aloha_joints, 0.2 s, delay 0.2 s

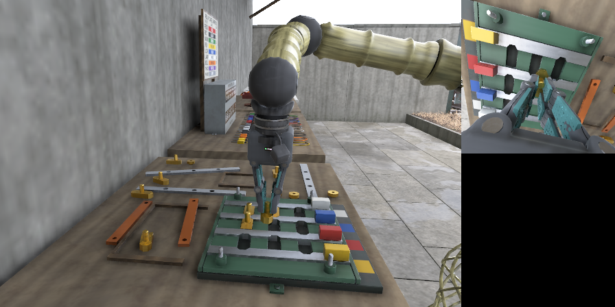R joints 103 18 72 92 101 82 -2, 751 51 109, -2 -11 -99, 95 -30 1, 11. Torso joints 648. Base. Camera 907 665 373, -13 -96 -26, -99 13 1
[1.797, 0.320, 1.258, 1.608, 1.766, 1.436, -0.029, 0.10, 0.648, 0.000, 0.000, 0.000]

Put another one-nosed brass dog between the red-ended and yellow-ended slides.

[1.785, 0.270, 1.258, 1.708, 1.756, 1.433, 0.062, 0.00, 0.647, 0.000, 0.000, 0.000]
